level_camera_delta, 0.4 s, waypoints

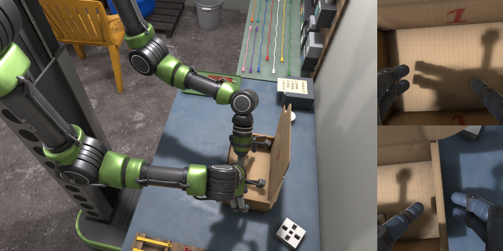R 137 848 365, 30 95 -8, -24 -1 -97, 38, tips 0 -31 146, 12 24 146, -12 24 146. L 168 862 510, 23 97 -3, -37 6 -93, 84, tips 0 51 145, 12 -50 147, -12 -50 147. Base. Camera 1684, -3 79 61, 100 4 0

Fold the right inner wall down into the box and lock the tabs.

R512465521499499492494t500506499i500500500m500500500 L499500500500500500500t500500500i500500500m500501500 B500500500
